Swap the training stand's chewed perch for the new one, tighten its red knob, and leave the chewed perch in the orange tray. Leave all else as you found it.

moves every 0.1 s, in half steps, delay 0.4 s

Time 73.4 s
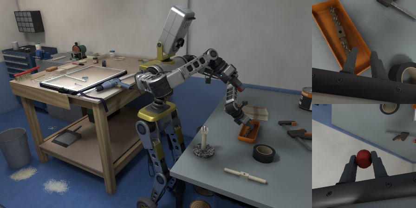C525 R596603499569568475495539592031e497587480 L640688553568571517529495404029e621625609

B498500423
B498500425
B498501429
B498501434
B499500443
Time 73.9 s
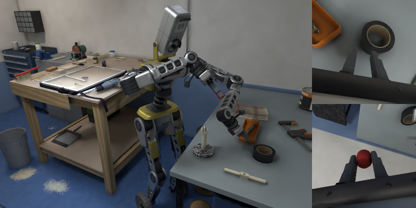C525 R564603479560568457520539590031e464587487 L622688518570571498502495400029e618625578

L502500501 B499500453
B499500464
R503500502 L503500502 B499500476
B500500489
R503500500 L502500501
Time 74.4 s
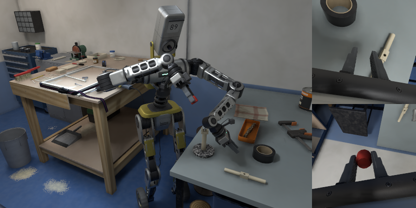C525 R534603469548568445540539583031e439587500 L600688495568571482479495402029e610625553

hold
hold
L500500500
hold
hold
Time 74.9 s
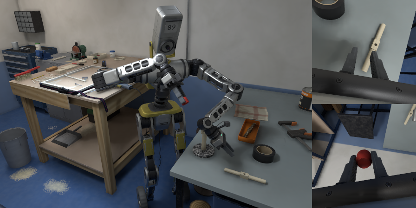C525 R529603469546568442544539581031e435587504 L595688491567571479475495403029e608625549

L498504496500504500522
L496510489502508501500
L493518482504516501500
L494522475506522499500
L496520472504524501500
L501514473504524501500
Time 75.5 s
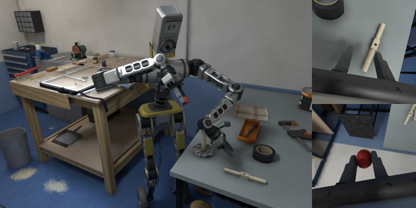C525 R529603469546568442544539581031e435587504 L595689490566572478473495404051e608625549

L503508480503518500500
L502504487503512500500
L500502493
L500500497500502500500
hold
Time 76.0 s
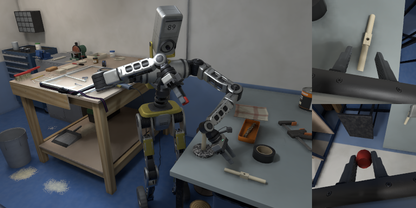C525 R529603469546568442544539581031e435587504 L594693483561573468454500411051e607626549

hold
L503508500500500500494
L507516498
L509528494
L510536493
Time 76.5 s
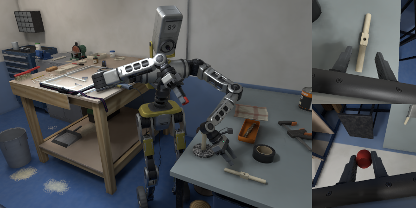C525 R529603469546568442544539581031e435587504 L594694482560573467451500413051e607625549

L510540493
L510538493499500502500
L510534493
L509532494
L508528496
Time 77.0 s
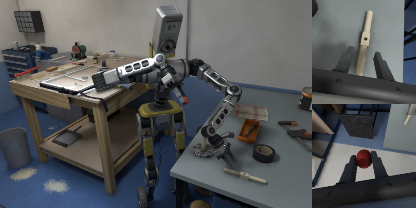C525 R529603469546568442544539581031e435587504 L596700481560573467451500413045e606628549

L507524498
L504518498
L502512497
hold
L500502500
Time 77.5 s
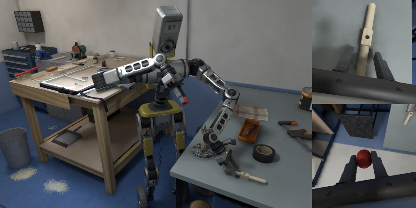C525 R529603469546568442544539581031e435587504 L599709480559573467451500413045e603633549

hold
hold
L500500500500500500460
L500500500500500500460
L500500500500500500460
L500500500500500500481
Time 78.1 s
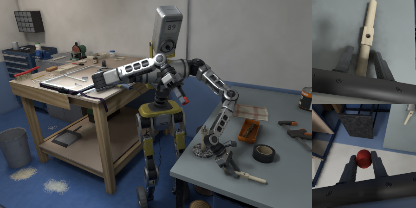C525 R529603469546568442544539581031e435587504 L600711479559573466451500413045e602634549

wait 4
L500498500
L500492500
L502478501
L502462501
L501446498
L498436499e520462497
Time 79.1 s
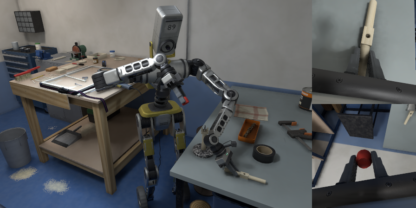C525 R529603469546568442544539581031e435587504 L599711479559573466451500413019e603634549

L500426500
L500422500
L501430498
L500448500
L500470500
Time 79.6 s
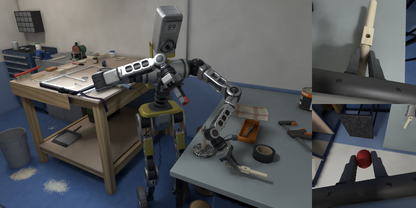C525 R529603469546568442544539581031e435587504 L599700479559573466451499413019e607628549

L500488500
hold
hold
B500500501
B499500508
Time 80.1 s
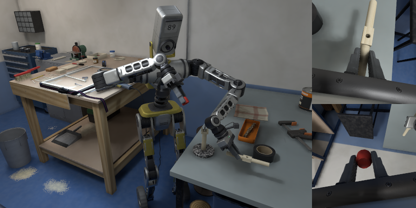C525 R529603469546568442544539581031e435587504 L599684479559573466451499413019e611620550

B496500521
R502500501 L502500501 B494500537
R503498502 L503498502 B491500551
L503500502500498500500 B490499561
R502500501 B488499568
B488499572
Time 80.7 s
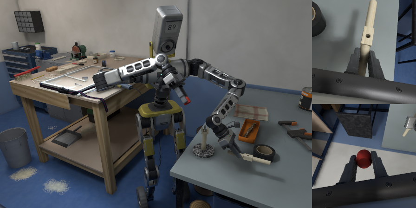C525 R532603470547568444542539582031e438587502 L602684483560573468454500411019e612620554

R502500501 L502500501 B488499572
B489499568
B490500561
L498498499 B491500552
R498500499 B493500539
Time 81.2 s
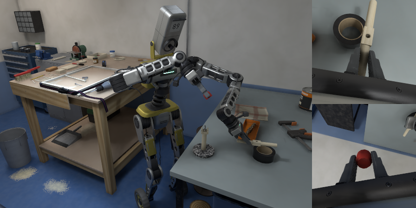C525 R563603487560568458520539590031e466587494 L627684517566573485478500402019e618620592

B496500524
R497500498 L498500496 B499500509
R497500498 L498500496
hold
R500500500
